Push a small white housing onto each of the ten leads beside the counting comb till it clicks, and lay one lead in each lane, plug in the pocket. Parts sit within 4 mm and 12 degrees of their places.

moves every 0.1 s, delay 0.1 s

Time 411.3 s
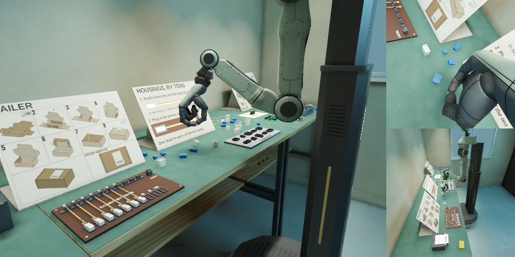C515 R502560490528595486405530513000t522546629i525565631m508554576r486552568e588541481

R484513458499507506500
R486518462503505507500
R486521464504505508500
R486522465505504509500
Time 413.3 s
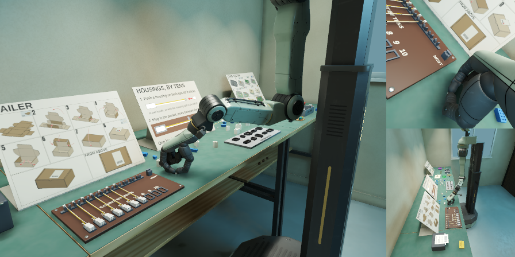C515 R484591450500600500405500531000t522546629i525565631m508554576r486552568e589541486

Rt500503499i501497499
Rt501500500i500499500
Rt500499500i500501500
hold
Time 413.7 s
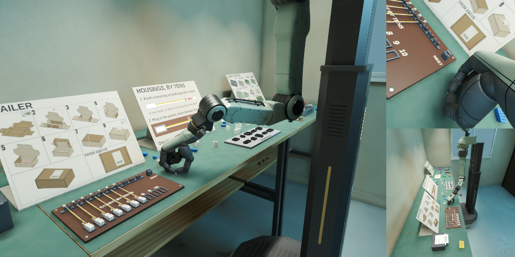C515 R484591450500600500405500531000t523545629i525565631m508554576r486552568e589541487

Rt500498500i500502500
Rt500496500i499506500m500499506r500498505
Rm500498509r501497508
Rt500498500m500498509r501497508
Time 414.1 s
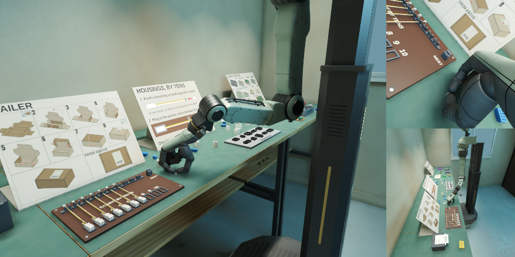C515 R484591450500600500405500531000t522542629i524570631m508553579r486551571e589541487

Rm500500507r500499506
Rm499501504r500500504
Rr500500503
Ri500499499m500501502
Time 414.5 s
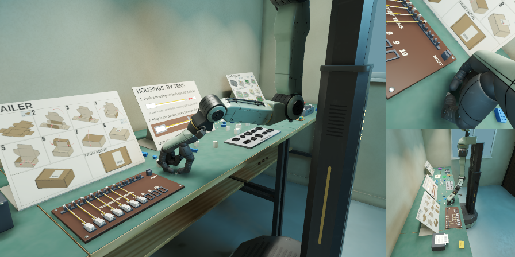C515 R484591450500600500405500531002t522541629i524572631m508552588r487549579e589541487

R500499500
R500496500m500500501
R499489500500499500500
R499481500500497500500
R499481501500490500500
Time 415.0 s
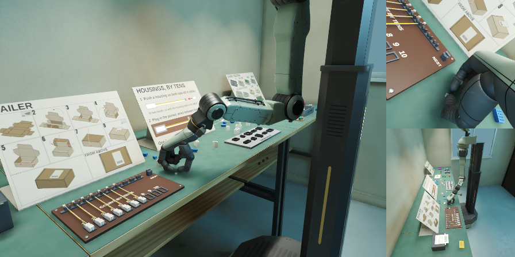C515 R484589450500600500405500530002t522541629i524571630m508552589r487549580e589541486

R498488501500480500500
R497495501500474500500
R497498501500473500500
R497499501500474500500
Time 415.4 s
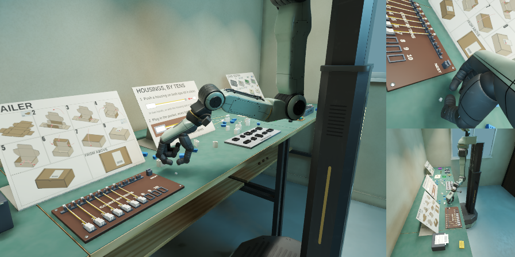C515 R483583450500600500400500504002t522541629i524571630m508552589r487549580e592540486

R497500501500474500500
R497500501499474500500
R497500502499474500500
R496500502500473500500
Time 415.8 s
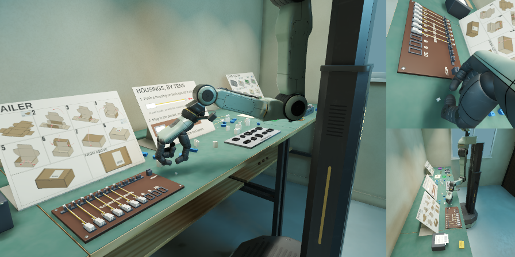C515 R482583450500600500407500464002t522541629i524571630m508552589r487549580e591540485

R496500501500472500500
R496500501500471500500
R497501501500470500500
R497501501500470499500
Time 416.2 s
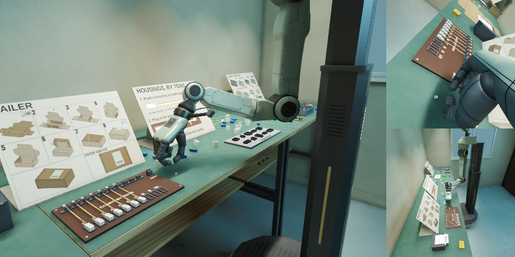C515 R480583451500600500430500428002t522541629i524571630m508552589r487549580e582541483

R497502501500473499500
R497504501500478499500
R498503501500487499500
R499501500500495500500
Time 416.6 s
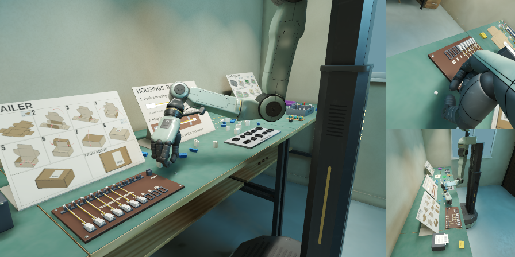C515 R479584451500600500465500406002t522541629i524571630m508552589r487549580e570540483

hold
hold
R508506496500503500500
R515513492500505500500
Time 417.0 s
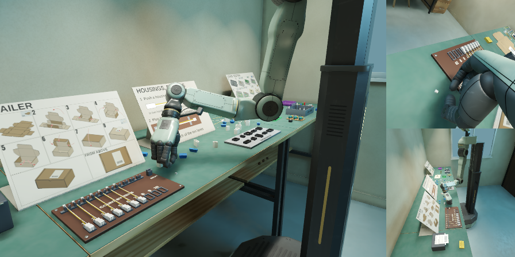C515 R479584451500600500469500405002t522541629i524571630m508552589r487549580e568540483

R514516493500504500500
R508515496500503500500
R503509498
hold
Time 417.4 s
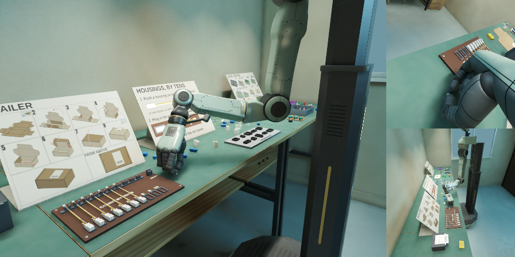C515 R484591449500600500463500407002t522541629i524571630m508552589r487549580e576541482

R500500500
hold
Rt500502500i500499500
Rt500505500i501495500
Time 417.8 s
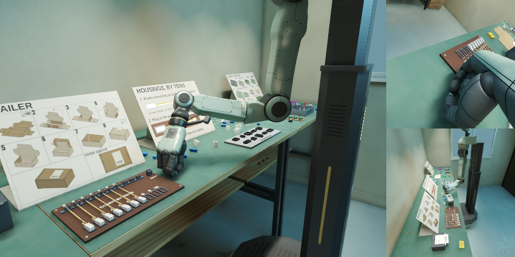C515 R484591448500600500463500407002t522541629i524571630m508552589r487549580e576541482

hold
Rt500504500i501495500
R500500500t500503500i500495500
Rt500503500
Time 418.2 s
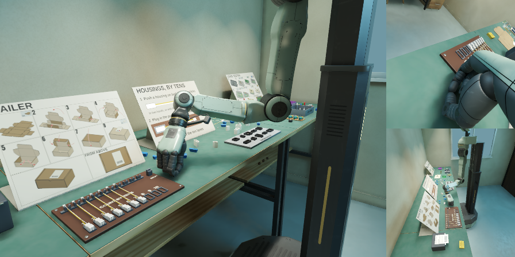C515 R484591448500600500463500407000t522546629i525566631m508552589r487549580e576541482

Rt500501499i500499499
Rt501503497i501497497m500500498r500500498
Rt501505496i501495496m500500496r500500496
hold
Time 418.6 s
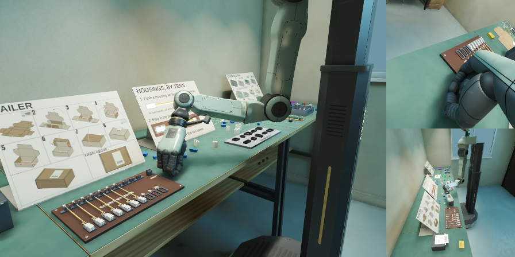C515 R484591448500600500463500407000t522546629i525566631m508552589r487549579e576541482

Ri501494497m500500496r500500496
Rm500500496r500500497
R500498500m500500496r500500497
R500490500m500500496r500501497
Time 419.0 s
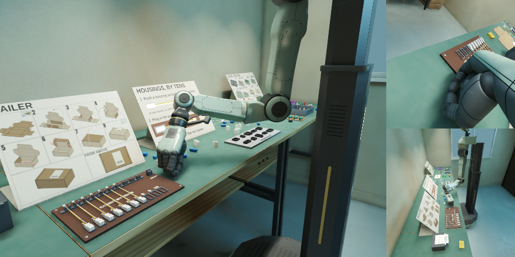C515 R484591448500600500463500407000t522546628i525565631m508552583r487549574e576541482

R499480500500501500500
R492475499500505500500m500500496r500501497
R482475498500510500500
R469483497500516499500m500501497r500501497
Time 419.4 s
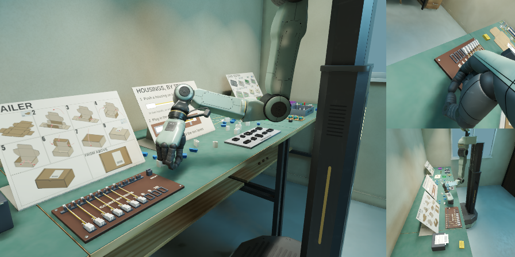C515 R482584448499600500460500408000t522545628i525565631m508553579r487550571e575541482

R460493496500521499500
R461499496500522500500
R467501497500519501500
R477503498500513501500
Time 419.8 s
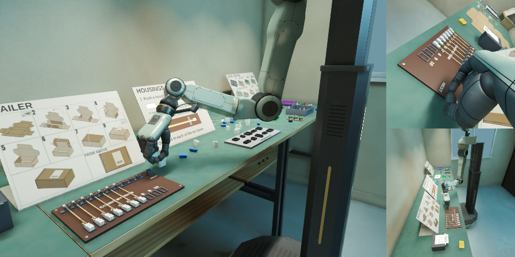C515 R467579447501600500436501424000t522545628i525565631m508553576r487551568e566539481

R486504499500508501500
R494503500
R498501500500501501500
R500500500
